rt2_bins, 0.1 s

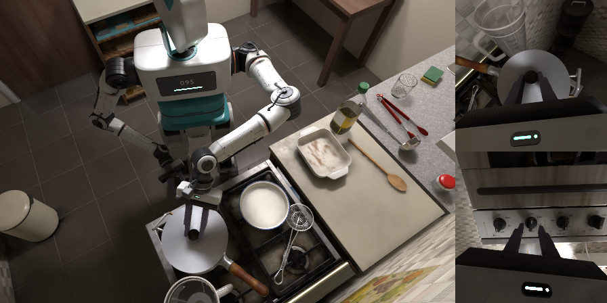R 393 -94 795, 93 36 0, -35 92 18, 40. L 628 -43 1070, 59 -26 -77, -41 -91 -1, 36. Base. Camera 846 41 1978, -48 7 -88, 16 99 -1

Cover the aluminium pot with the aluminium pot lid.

0 128 128 128 128 128 128 176 128 128 127 128 128 128 203 128 128 128
